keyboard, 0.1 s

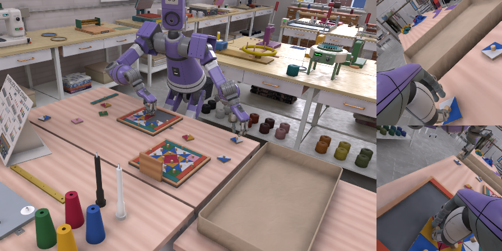R -166 744 1562, -2 100 1, 91 2 -42, 5, tips 15 37 125, 24 55 126, 6 57 125, -10 41 65. L 295 725 1353, 0 100 0, -68 0 73, 23, tips 15 -28 124, 24 -65 126, 6 -66 125, -10 -40 66. Base. Camera 777, 3 46 89, 100 -7 0

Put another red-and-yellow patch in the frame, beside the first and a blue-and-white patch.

R> x3 thumb 0 -2 1
